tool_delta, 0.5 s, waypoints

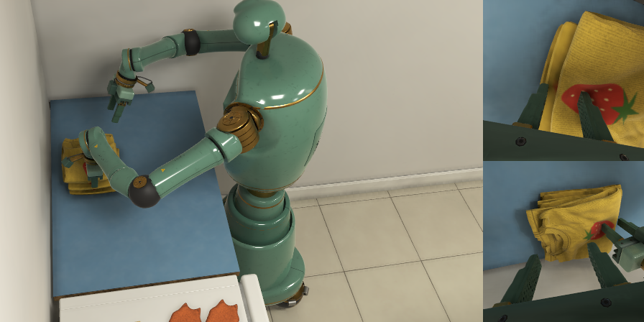R -291 1420 1497, -32 92 -22, 34 -10 -94, 62. L -340 1563 1326, -9 99 13, -25 -15 96, 40. Base. Camera 1620, 7 73 68, 100 -10 0

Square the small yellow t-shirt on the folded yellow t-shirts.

R500500500 L500508501494500500492 B500500500
